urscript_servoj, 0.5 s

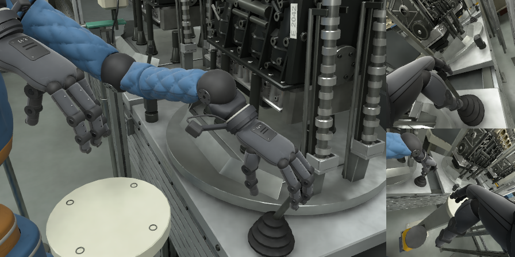R joints 107 18 -83 122 -117 103 -81, 467 -11 290, 0 0 -100, 100 0 0, 96, tips 17 -13 122, 29 106 123, 6 107 125, -18 107 121. L joints 59 17 -34 69 28 -55 10, 757 165 107, 21 -6 -97, -94 26 -22, 71, tips 17 -4 124, 27 -89 125, 6 -95 124, -16 -89 121. Torso joints 237. Camera 810 -368 556, -32 80 -51, 93 37 -1
servoj([1.8752, 0.3076, -1.4403, 2.1286, -2.0334, 1.7953, -1.4090]) # right
rq_move(0) # right
set_thumb([0.017, -0.013, 0.122]) # right
set_index([0.029, 0.106, 0.123]) # right
set_middle([0.006, 0.107, 0.125]) # right
set_ring([-0.018, 0.107, 0.121]) # right
servoj([1.0315, 0.2909, -0.5992, 1.2059, 0.4924, -0.9537, 0.1816]) # left
rq_move(65) # left
set_thumb([0.017, -0.004, 0.124]) # left
set_index([0.027, -0.089, 0.125]) # left
set_middle([0.006, -0.095, 0.124]) # left
set_ring([-0.016, -0.089, 0.121]) # left
set_torso([0.237])

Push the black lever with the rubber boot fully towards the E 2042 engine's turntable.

servoj([1.8738, 0.3102, -1.4417, 2.1263, -2.0348, 1.7927, -1.4119]) # right
servoj([1.1197, 0.2603, -0.5881, 1.2027, 0.4815, -1.0344, 0.2044]) # left
rq_move(0) # left
set_thumb([0.017, 0.013, 0.122]) # left
set_index([0.030, -0.106, 0.123]) # left
set_middle([0.006, -0.107, 0.124]) # left
set_ring([-0.018, -0.107, 0.121]) # left
